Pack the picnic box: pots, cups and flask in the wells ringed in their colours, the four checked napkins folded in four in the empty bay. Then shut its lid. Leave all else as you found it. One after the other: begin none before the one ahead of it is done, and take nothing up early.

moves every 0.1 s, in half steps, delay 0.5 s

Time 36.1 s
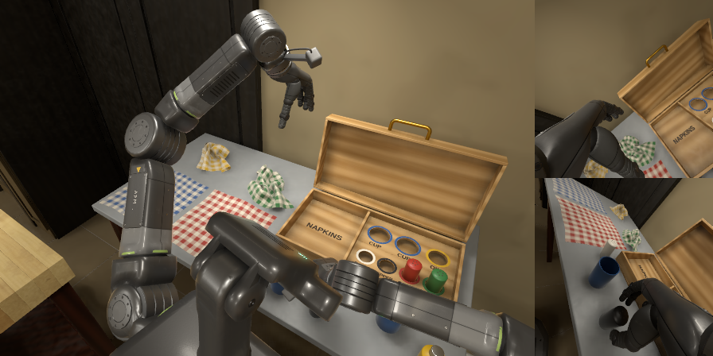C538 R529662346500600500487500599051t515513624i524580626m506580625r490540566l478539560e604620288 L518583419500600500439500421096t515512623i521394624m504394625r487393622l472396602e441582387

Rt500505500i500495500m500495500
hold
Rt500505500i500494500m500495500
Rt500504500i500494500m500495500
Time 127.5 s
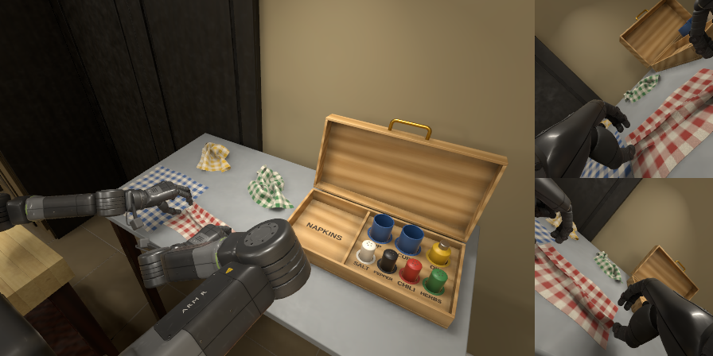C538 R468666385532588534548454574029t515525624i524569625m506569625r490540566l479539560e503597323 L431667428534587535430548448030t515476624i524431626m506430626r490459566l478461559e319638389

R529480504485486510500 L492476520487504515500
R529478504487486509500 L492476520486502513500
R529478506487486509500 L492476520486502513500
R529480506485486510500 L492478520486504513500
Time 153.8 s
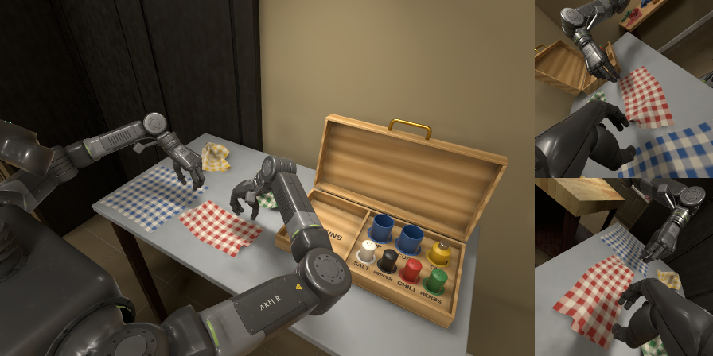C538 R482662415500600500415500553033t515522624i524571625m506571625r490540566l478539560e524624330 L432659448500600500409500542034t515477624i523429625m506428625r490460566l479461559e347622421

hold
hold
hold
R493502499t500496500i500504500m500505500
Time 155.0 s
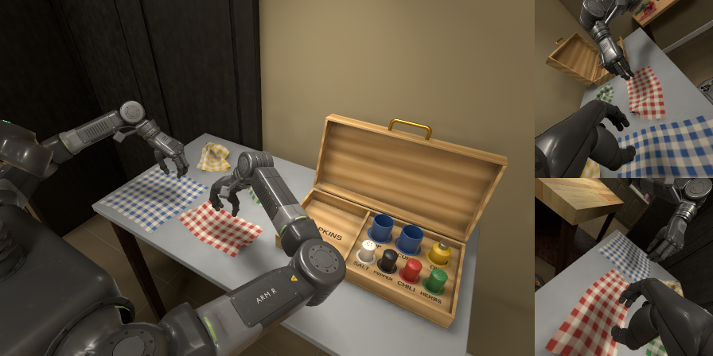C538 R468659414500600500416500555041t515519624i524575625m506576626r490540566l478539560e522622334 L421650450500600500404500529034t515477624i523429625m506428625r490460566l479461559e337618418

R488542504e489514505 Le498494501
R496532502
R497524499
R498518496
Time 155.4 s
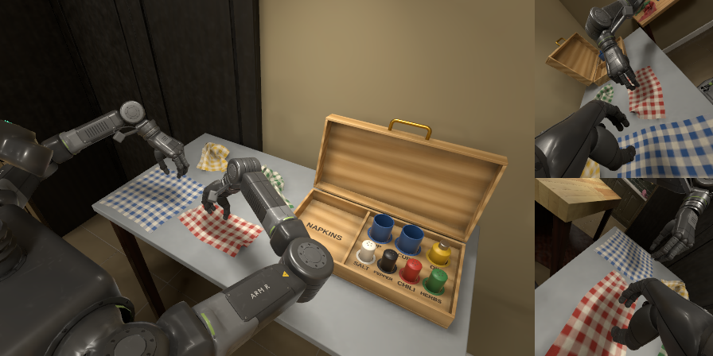C538 R460666418500600499418500557042t515519624i524575625m506576626r490540566l478539560e518626338 L421650450500600499404500529034t515477624i523429625m506428625r490460566l479461559e337618418

R501512497
R501510497
R501508497
R501506497
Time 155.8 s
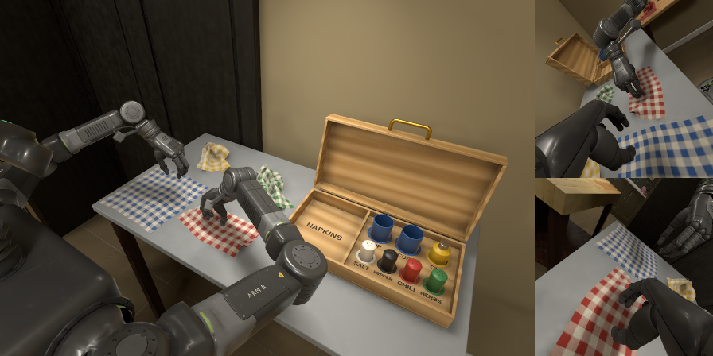C538 R458674419500600500419500559042t515519624i524575625m506576626r490540566l478539560e515629338 L421650450500600499404500529034t515477624i523429625m506428625r490460566l479461559e337617418

hold
hold
Rt500505500i500495500m500495500
hold
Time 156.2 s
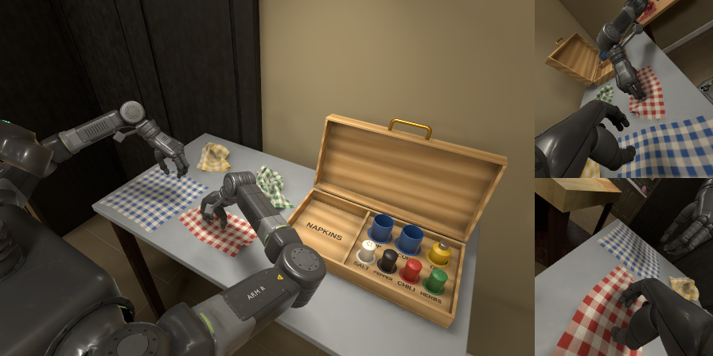C538 R458677419500600500419500559042t515518624i524575625m506575625r490540566l478539560e515631338 L421650450500600499404500529034t515477624i523429625m506428625r490460566l479461559e337617418

Ri500495500m500495500
Rt500504500i500495500m500495500
Rt500504500i500495500m500495500
Rt500504500i500495500m500495500
Rt500505500i500495500m500495500
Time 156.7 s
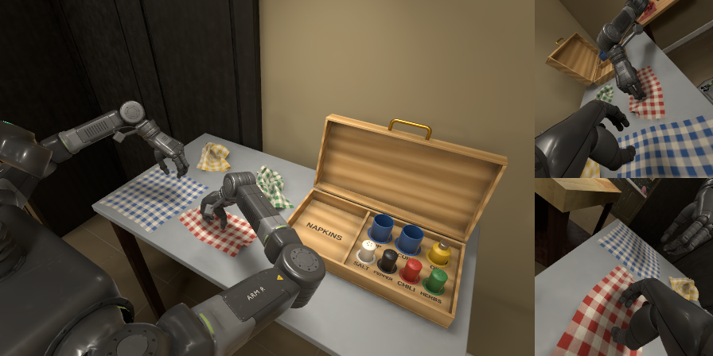C538 R458677419500600500419500559041t515519624i524574625m506574625r490540566l478539560e515631338 L421650450500600499404500529034t515477624i523429625m506428625r490460566l479461559e337617418

Rt500505500i500495500m500495500
Rt500505500i500495500m500495500
Rt501505500i500495500m500495500
Rt501505500i500495500m500495500
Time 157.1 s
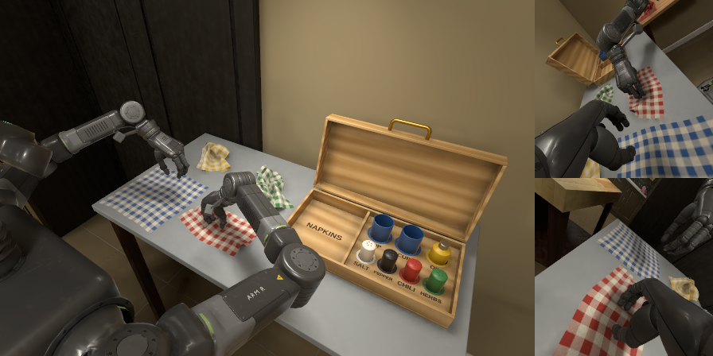C538 R458677419500600500419500559030t515522624i524568625m506567625r490540566l478539560e515631338 L421650450500600499404500529034t515477624i523429625m506428625r490460566l479461559e337617418

Rt501506500i500495500m500495500
Rt500506500i500495500m500495500
Rt500506500i500495500m500495500
Rt500507500i500495500m500495500
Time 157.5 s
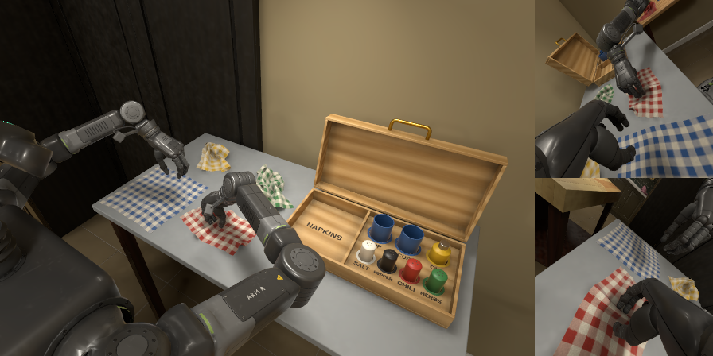C538 R458677419500600500419500559020t514526625i524562625m506561625r490540566l478539560e515631338 L421650450500600499404500529034t515477624i523429625m506428625r490460566l479461559e337617418

Rt500507500i500495500m500494500
Rt500502499i500494499m500494499
Rt500506498i499498499m500498499
Rt501512496i498495498m500496497r500500499l501501499
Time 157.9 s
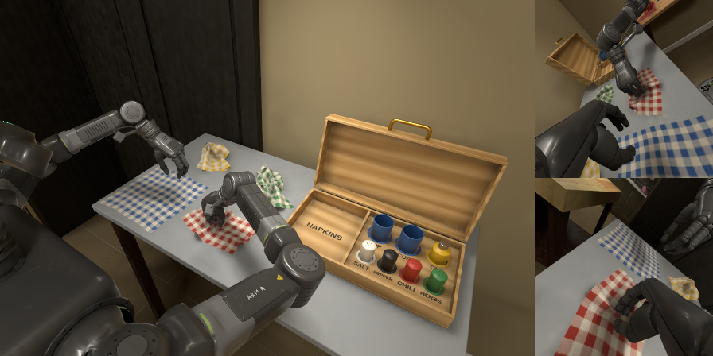C538 R458677419500600500419500559010t515531625i524556625m506556625r490540566l478539560e515631338 L421650450500600500404500529034t515477624i523429625m506428625r490460566l479461559e337617418

Rt502518495i498494498m499494497r500500497l501500497
Rt502521494i498494498m499492496l501500497
Rr500500497l501500497
Rr500500497l501500497
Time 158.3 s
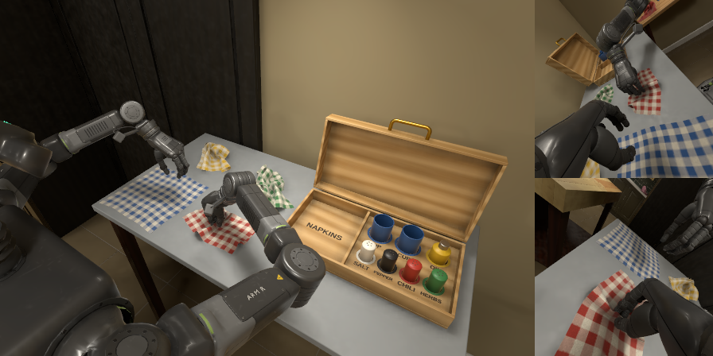C538 R458677419500600500419500559002t515534626i525551626m506551626r490540566l478539560e515631338 L421650450500600500404500529034t515477624i523429625m506428625r490460566l479461559e337617418

Rr500500497
Rr500500497l500500498
Rr500500497l500500498
Rl500501498
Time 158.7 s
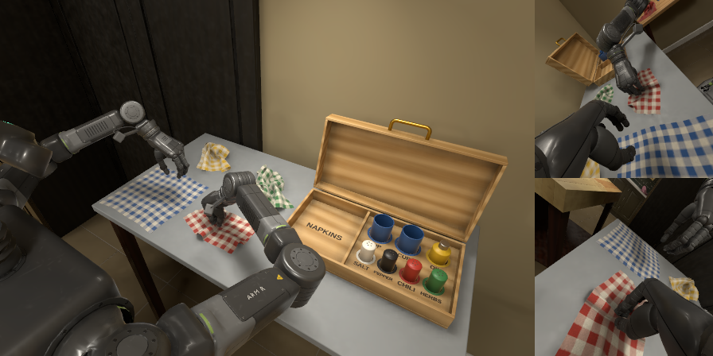C538 R458677419500600500419500559000t514534625i523548625m506551626r490540564l479539557e515631338 L421650450500600499404500529034t515477624i523429625m506428625r490460566l479461559e337617418

R503506496r500501498l500501498
R503498496
R501488497r500501498l500501499
R501472497r499501499
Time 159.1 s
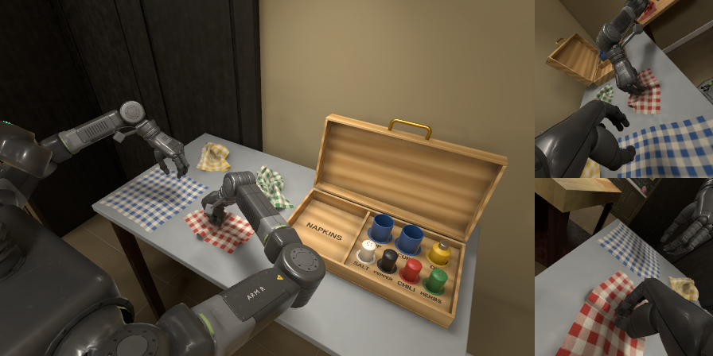C538 R458677419500600500419500559000t514535625i523549625m506551626r490540560l479539554e515631338 L421650450500600500404500529034t515477624i523429625m506428625r490460566l479461559e337617418

R501458497r499501499l500501499
R500450496r499501499l500501499
R500450496r500502499
R501450497
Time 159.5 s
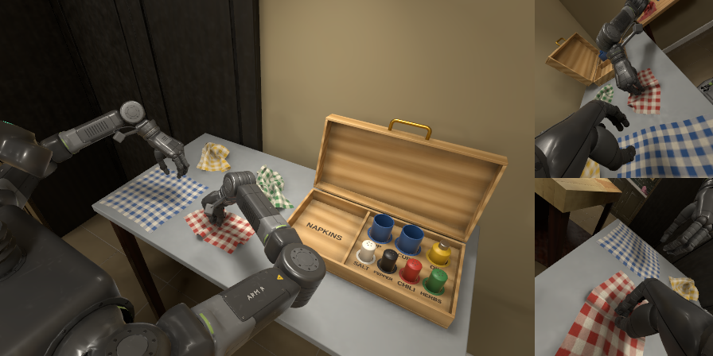C538 R458676419500600500419500559000t514536625i523549625m506551626r490541558l479540552e515631338 L421650450500600499404500529034t515477624i523429625m506428625r490460566l479461559e337617418

R501450497
R499450498e504470507
R499450498
R501450497
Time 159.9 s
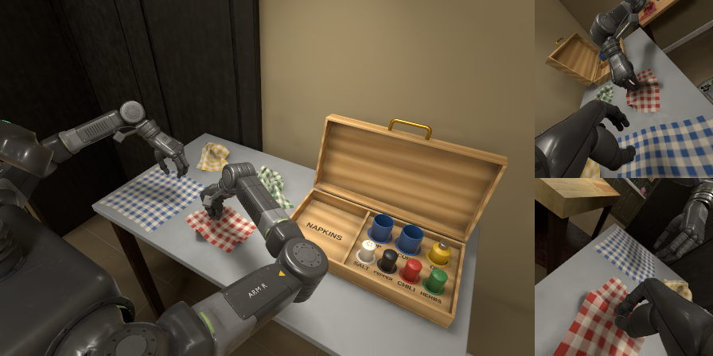C538 R458668419500600500419500559000t514536625i523549625m506551626r490542556l478542551e516628339 L421650450500600500404500529034t515477624i523429625m506428625r490460566l479461559e337617418

R500450496
R501450497
R501452497
R501452497
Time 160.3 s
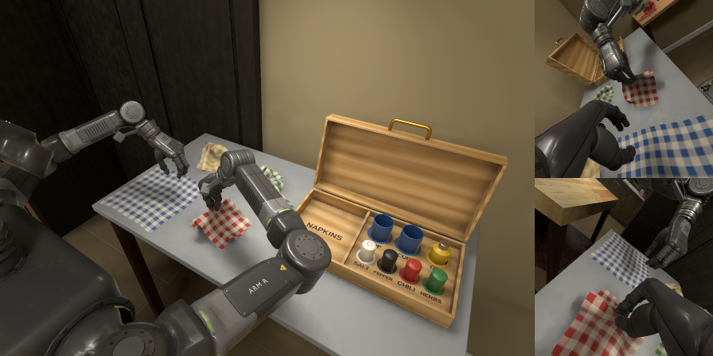C538 R458658419500600500419500559000t514536625i523549625m506551626r490543556l478542551e517622340 L421650450500600499404500529034t515477624i523429625m506428625r490460566l479461559e337617418

R501450497
R501450497
R501454497
R501462497
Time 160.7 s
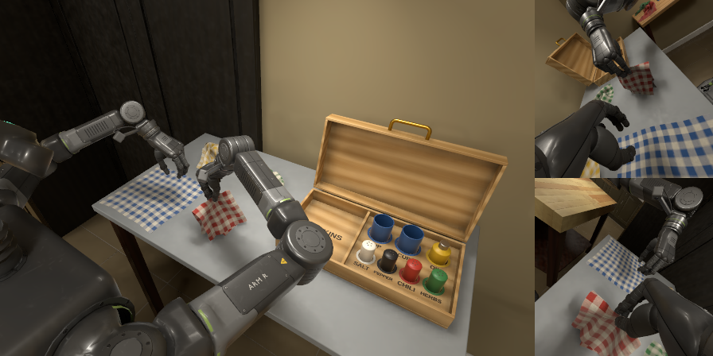C538 R458648419500600500419500559000t514536625i523549625m506551626r490543556l478542551e517617341 L421650450500600499404500529034t515477624i523429625m506428625r490460566l479461559e337617418

R501474497
R501486497
hold
hold
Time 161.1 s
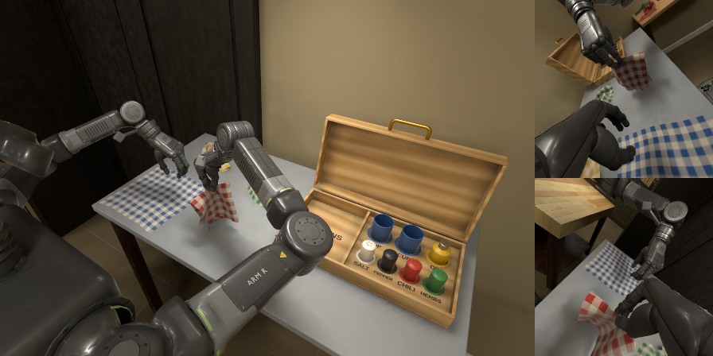C538 R458638419500600500419500559000t514536625i523549625m506551626r490543556l478542551e516612342 L421650450500600499404500529034t515477624i523429625m506428625r490460566l479461559e337617418

hold
hold
hold
hold
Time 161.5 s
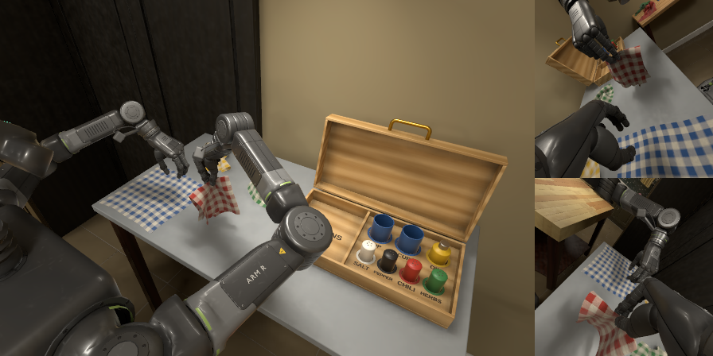C538 R458634419500600500419500559000t514536625i523549625m506551626r490543556l478542551e516609343 L421650450500600499404500529034t515477624i523429625m506428625r490460566l479461559e337617418

hold
hold
hold
hold
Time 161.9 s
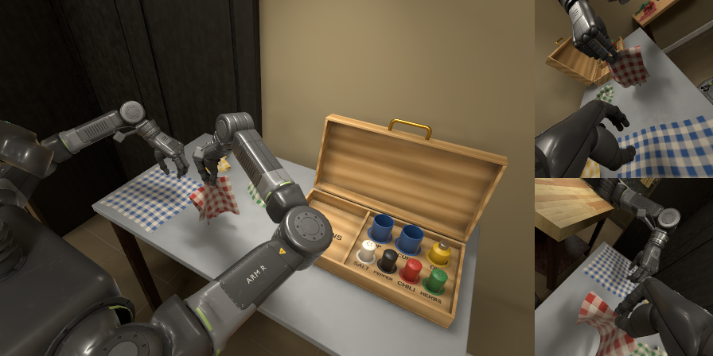C538 R458634419500600500419500559000t514536625i523549625m506551626r490543556l478542551e516609343 L421650450500600499404500529034t515477624i523429625m506428625r490460566l479461559e337617418

hold
hold
hold
hold
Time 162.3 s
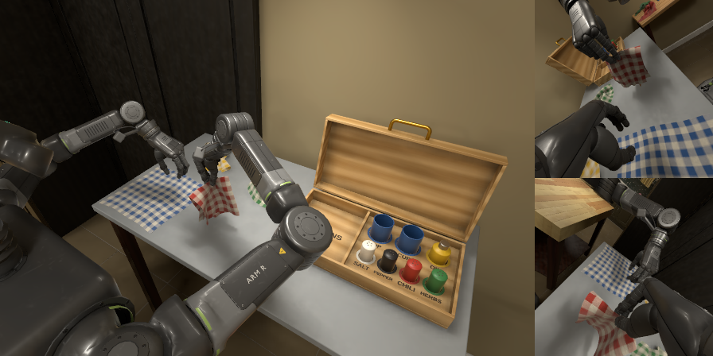C538 R458634419500600500419500559000t514536625i523549625m506551626r490543556l478542551e516609343 L421650450500600499404500529034t515477624i523429625m506428625r490460566l479461559e337617418

R505496493500504500500
R512496488500508500500e513494487
R521498479500512500500e522494478
R527498473500516500500
R530500470500520500500
R530498470501520502500
R531498469501520502500
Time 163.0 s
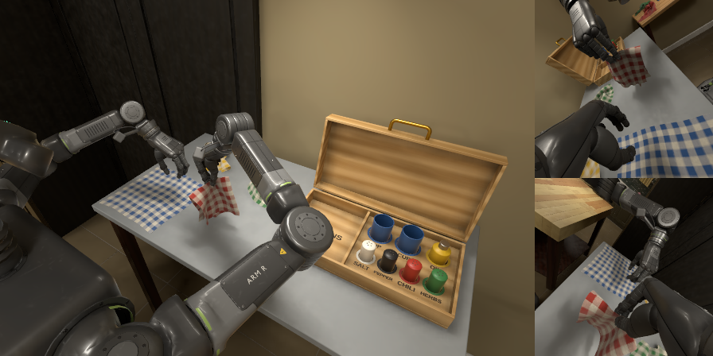C538 R458634418500600500420500560000t514536625i523549625m506551626r490543556l478542551e516609343 L421650450500600499404500529034t515477624i523429625m506428625r490460566l479461559e337617418

R532498471500522500500
R532498471499522498500
R530498470500520500500
R530498470500520500500
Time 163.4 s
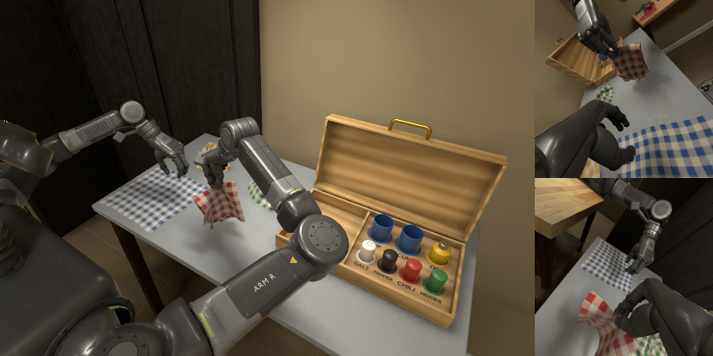C538 R464634413500600500428500570000t514536625i523549625m506551626r490543556l478542551e522609337 L421650450500600499404500529034t515477624i523429625m506428625r490460566l479461559e337617418

R531500469500522500500
R533498468498522501500
R534498470498520501500
R532498471500520500500e519492462
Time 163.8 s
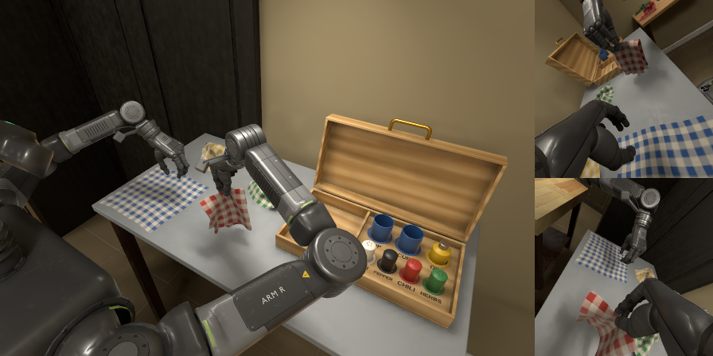C538 R470634408500600500440500580000t514536625i523549625m506551626r490543556l478542551e528609329 L421650450500600499404500529034t515477624i523429625m506428625r490460566l479461559e337617418

R530500470500520500500
R531498469500520500500
R531498469499520498500
R532498471499522498500
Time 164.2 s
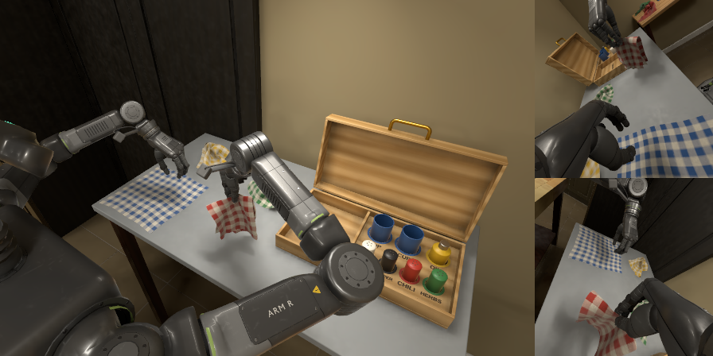C538 R477634402500600500453500588000t514536625i523549625m506551626r490543556l478542551e533609321 L421650450500600499404500529034t515477624i523429625m506428625r490460566l479461559e336617418

R531500472500522500500
R531500472500522500500
R530498470500520500500
R531498469500520500500
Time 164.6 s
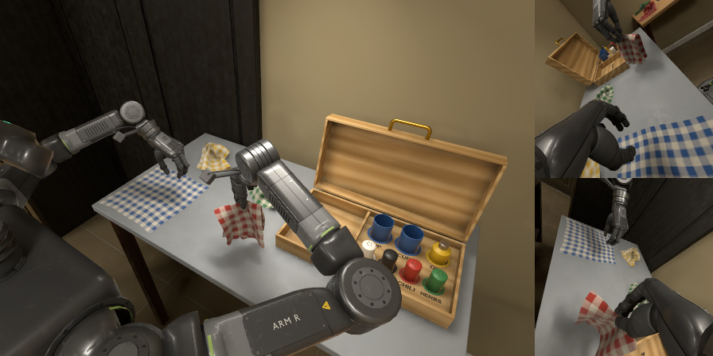C538 R484634396500600500466500594000t514536625i523549625m506551626r490543556l478542551e536608313 L421650450500600499404500529034t515477624i523429625m506428625r490460566l479461559e336617418

R531498469500520500500
R531500472500522500500
R529500472500522500500
R530502474499520498500 L499498498
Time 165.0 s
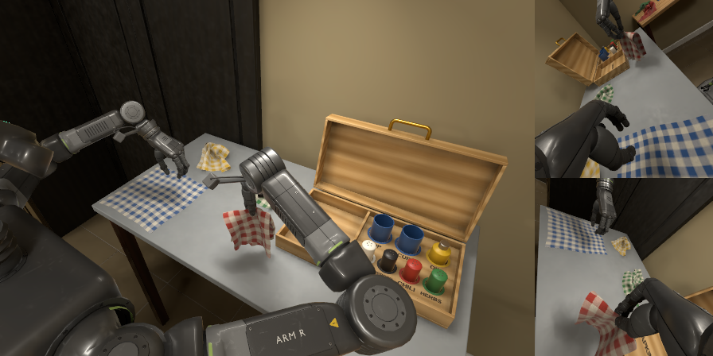C538 R490635390500600500482500598000t514536625i523549625m506551626r490543556l478542551e539608306 L421650450500600499404500529034t515477624i523429625m506428625r490460566l479461559e337617418

R531502476499520498500
R530504479500522500500
R528506480500522500500
R529508481500520500500e503494474
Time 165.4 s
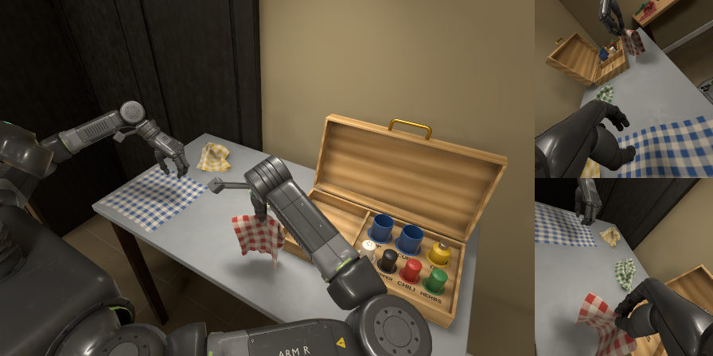C538 R497635384500600500497500600000t514536625i523549625m506551626r490543556l478542551e541608298 L421650450500600499404500529034t515477624i523429625m506428625r490460566l479461559e337617418

R529506481500520500500
R529506481500520500500
R529506481500520500500
R527508482500522500500
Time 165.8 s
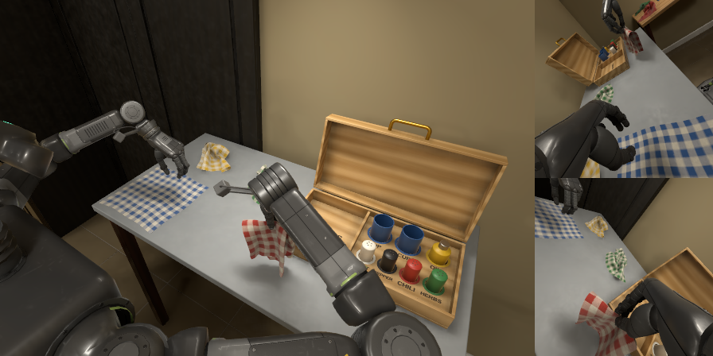C538 R503636380500600500512500599000t514536625i523549625m506551626r490543556l478542551e541608292 L421650450500600499404500529034t515477624i523429625m506428625r490460566l479461559e337617418

R527506482500522500500
R530506483500520500500
R530508485499520498500
R534510492499522498500
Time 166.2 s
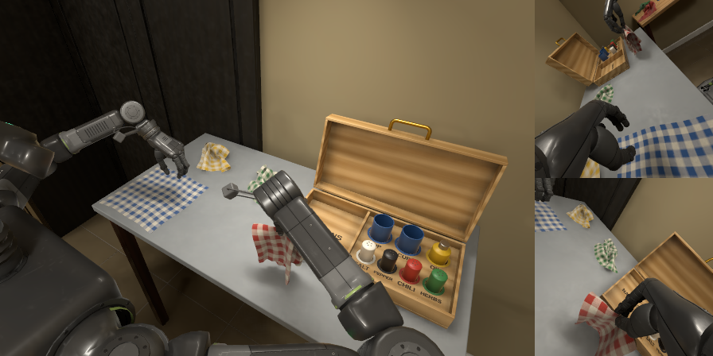C538 R509638376500600500527500596000t514536625i523549625m506551626r490543556l478542551e542607286 L421650450500600499404500529034t515477624i523429625m506428625r490460566l479461559e337618418

R538510504500520500500
R540510523500514500500
R537510538500508500500
R534508546
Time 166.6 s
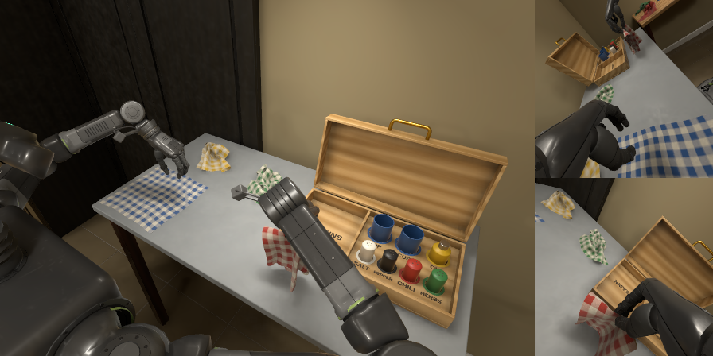C538 R515640373500600500541500591000t514536625i523549625m506551626r490543556l478542551e542607282 L421650450500600499404500529034t515477624i523429625m506428625r490460566l479461559e337618418

R530508548
R530510548
R529512546e496502538
R529516546500500500500e495502536
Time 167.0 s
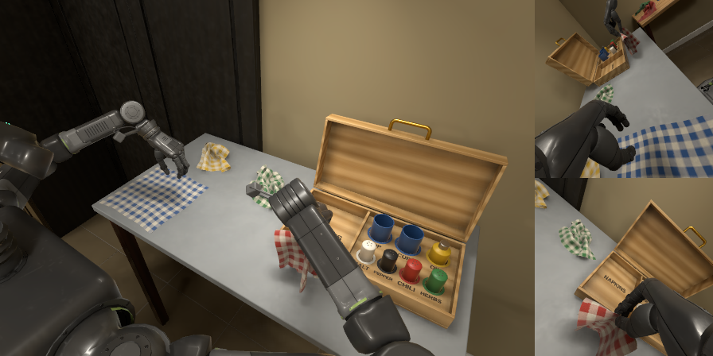C538 R523642376500600500552500585000t514536625i523549625m506551626r490543556l478542551e542608282 L421650450500600500404500529034t515477624i523429625m506428625r490460566l479461559e337618418

R528518544498500501500e494504538
R524520539498500501500
R520518532498500501500
R518516527
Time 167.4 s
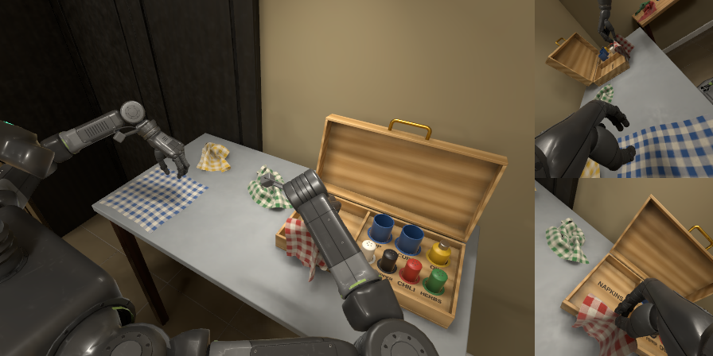C538 R530645386500600499553501585000t514536625i523549625m506551626r490543556l478542551e541610290 L421650450500600500404500529034t515477624i523429625m506428625r490460566l479461559e337618418

R515514522498500501500
R515514522
R513514522498500501500
R512516521
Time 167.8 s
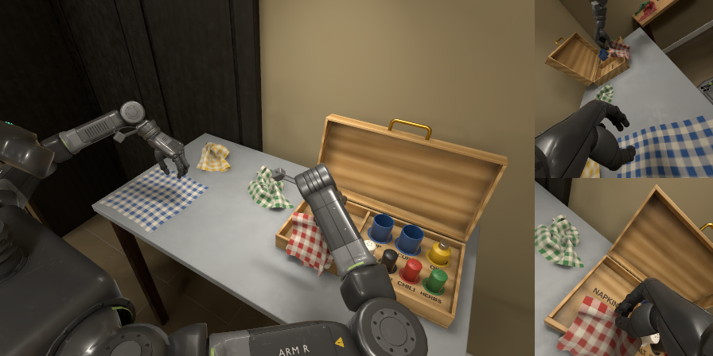C538 R536649395499600498553503585000t514536625i523549625m506551626r490543556l478542551e540611298 L421650450500600500404500529034t515477624i523429625m506428625r490460566l479461559e337618418

R512518521498500501500
R514518520498500501500
R512518521498500501500
R513518518498500501500
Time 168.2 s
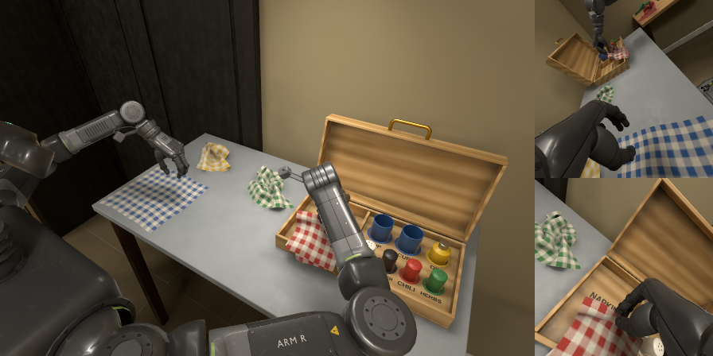C538 R539653401498600496553505585000t514536625i523549625m506551626r490543556l478542551e539612303 L421650450500600500404500529034t515477624i523429625m506428625r490460566l479461559e336617418

R511518517497500504500
R507510510
hold
hold
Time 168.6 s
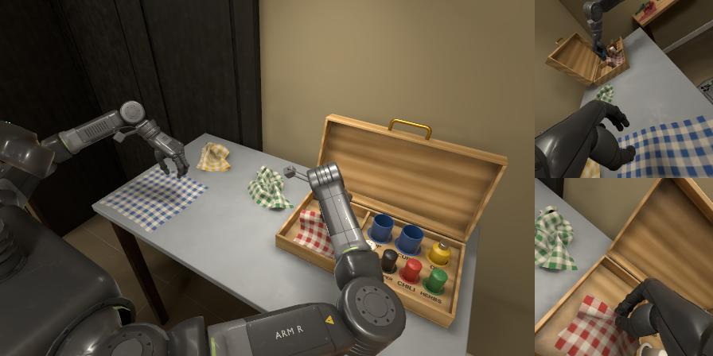C538 R542657405497600494552507585000t514536625i523549625m506551626r490543556l478542551e538614308 L421650450500600500404500529034t515477624i523429625m506428625r490460566l479461559e336617418

hold
R504508504
R509518513498500501500
R512522519496500502500
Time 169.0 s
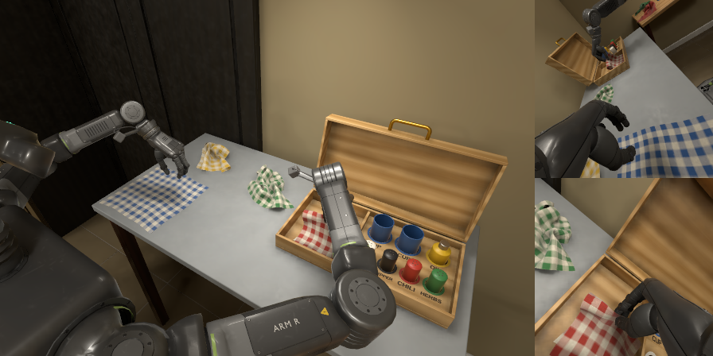C538 R544660409495600492552509585000t514536625i523549625m506551626r490543556l478542551e536615312 L421650450500600499404500529034t515477624i523429625m506428625r490460566l479461559e336617418

R512522519496500502500
R511522517496500502500
R512522516496500502500
R512520519496502502500
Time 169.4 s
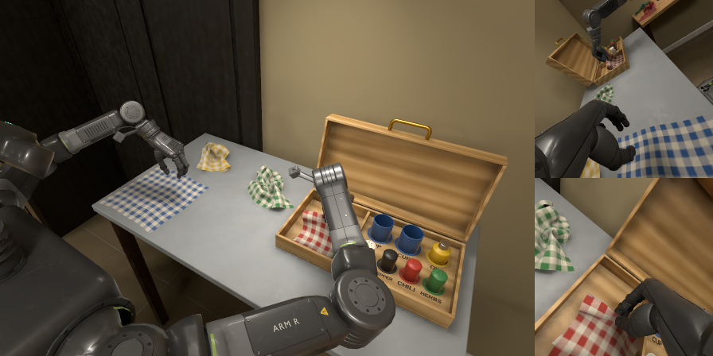C538 R545661409495600492552509585000t514536625i523549625m506551626r490543556l478542551e536616313 L421650450500600500404500529034t515477624i523429625m506428625r490460566l479461559e336617418

R513520518
R512520519498500501500
R512520519496500502500
R511516517
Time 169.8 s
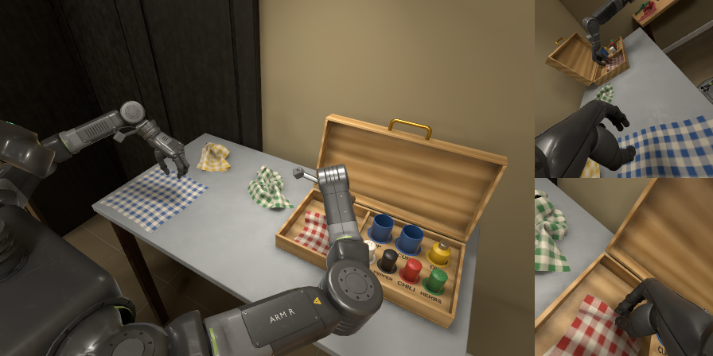C538 R547666414493599489552513584000t514536625i523549625m506551626r490543556l478542551e533617318 L421650450500600499404500529034t515477624i523429625m506428625r490460566l479461559e336617418

R511512513498500501500
hold
R500500500
hold
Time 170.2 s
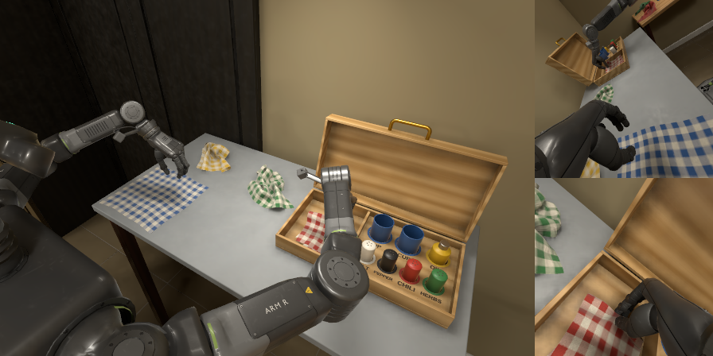C538 R550671418492599487552516584000t514536625i523549625m506551626r490543556l478542551e529619324 L421650450500600500404500529034t515477624i523429625m506428625r490460566l479461559e336617418

hold
Rt502516495i499495498m499494496r500500501l500500501
Rt502505497i501507501m500503498r500499502
Rt501493499i501515501m500514499r500499505l501498505
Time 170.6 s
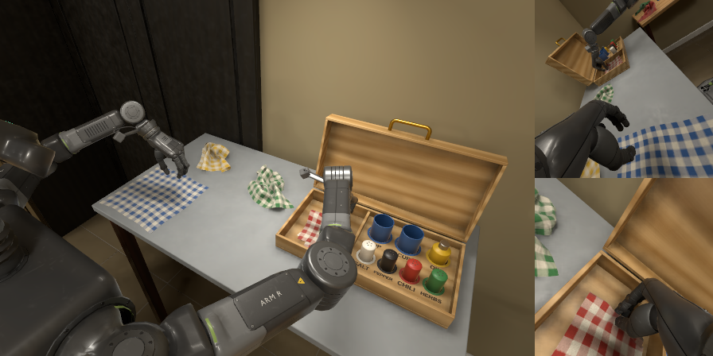C538 R551674420491598485552517584000t514536625i523549625m506551626r490543556l478542551e526619330 L421650450500600500404500529034t515477624i523429625m506428625r490460566l479461559e336617418

Rt501487500i500517501m500516500r500498505l501497507
Rt500486501i500515500m500514501r500499504
Ri500507499l500499504
Rt500498500i500504499m500502500r500500502
Rr500500502
Rr500500502
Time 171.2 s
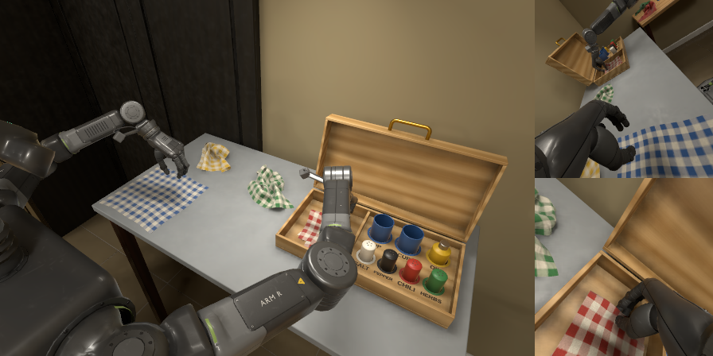C538 R551674420491598485552517584003t515538624i524555626m506556625r490542558l478541552e526619330 L421650450500600499404500529034t515477624i523429625m506428625r490460566l479461559e336617418

Ri500499500r500500502
Ri500499500
Rr500499501
Rr500499501
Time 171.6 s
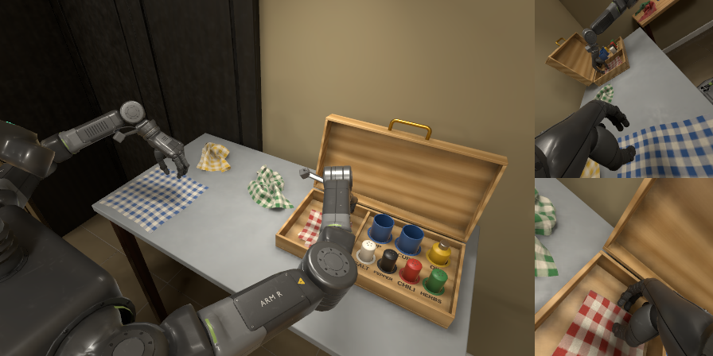C538 R551674420491598485552517584030t515524625i524569626m506570626r490541563l478539559e526619330 L421650450500600499404500529034t515477624i523429625m506428625r490460566l479461559e336617418

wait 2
R501490497
R501482497
R500478500502500499500
R500478500
R502476499502500499500e503484501
R501474497
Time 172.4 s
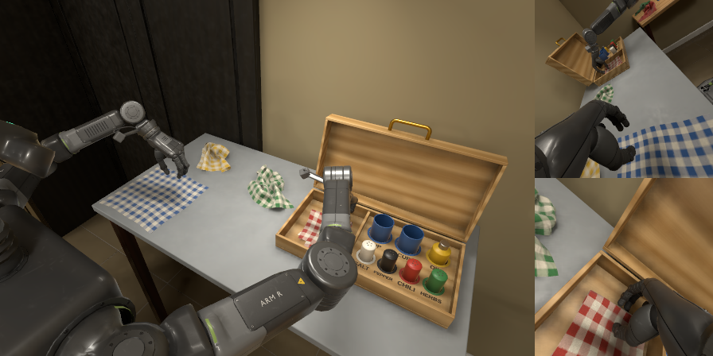C538 R551674420491598485552517584030t515525624i524569625m506570626r490540566l478539559e526619330 L421650450500600499404500529034t515477624i523429625m506428625r490460566l479461559e336617418

R501466497502500499500
R498458496504498498500
R496448487505496497500
R489444474507494496500
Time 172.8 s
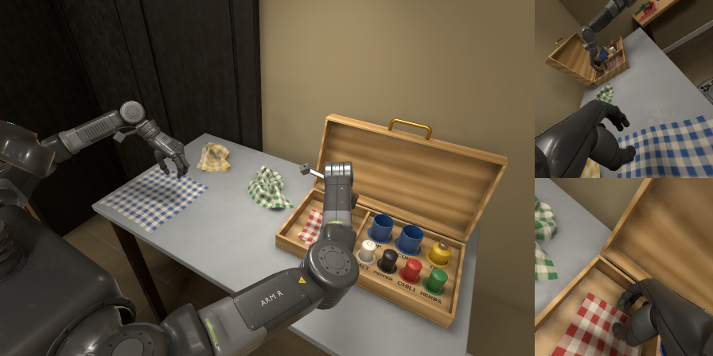C538 R552670421491599486552517584030t515525624i524569625m506570626r490540566l478539559e526618330 L421650450500600499404500529034t515477624i523429625m506428625r490460566l479461559e336617418

R487446460509490496500
R483450453509488496500
R481454449508488498500
R480456450508488498500
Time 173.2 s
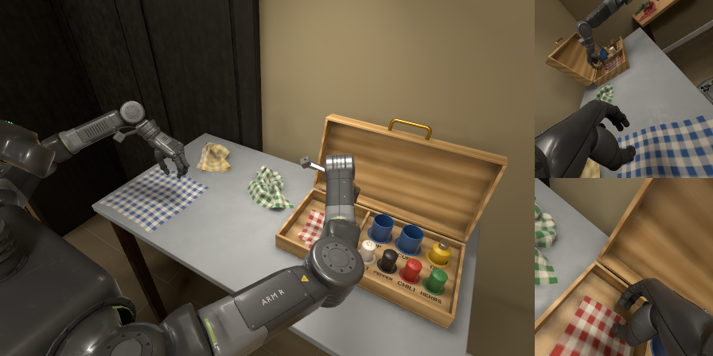C538 R552663421493599488552514584030t515525624i524569625m506570626r490540566l478539559e528614329 L421650450500600499404500529034t515477624i523429625m506428625r490460566l479461559e336617418

R481458453507488496500e521484443
R484464459507490496500
R489470468505492497500
R491480478502494499500
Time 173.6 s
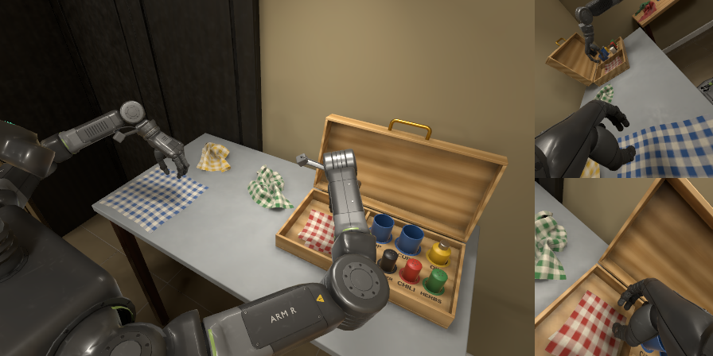C538 R549652413497600494546507589030t515525624i524569625m506570626r490540566l478539559e534612317 L421650450500600499404500529034t515477624i523429625m506428625r490460566l479461559e336617418

hold
R498496496
hold
hold
